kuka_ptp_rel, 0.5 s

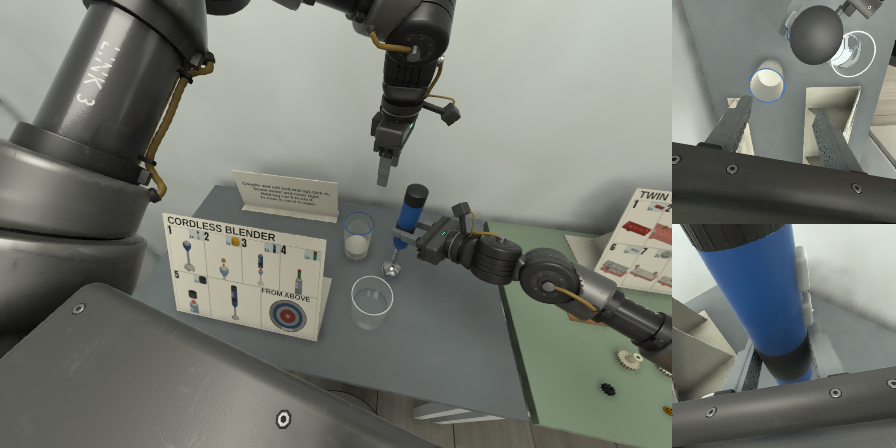R joints 60 33 -82 107 -14 -14 -114, 551 20 244, 38 86 -35, 91 -41 0, 44. L joints 126 3 -127 85 -59 39 -104, 566 85 388, 0 0 -100, -100 7 0, 64. Torso joints 916. Base. Head 22 50. Camera 123 27 727, 59 24 -77, 37 -93 0

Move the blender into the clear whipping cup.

R: PTP_REL {A1 12.95, A2 -4.91, A3 4.15, A4 1.70, A5 -11.61, A6 -3.07, A7 15.97}
R: GRIP(34.1)
L: PTP_REL {A1 -0.26, A2 12.67, A3 -4.57, A4 -4.57, A5 -6.94, A6 -0.59, A7 22.58}
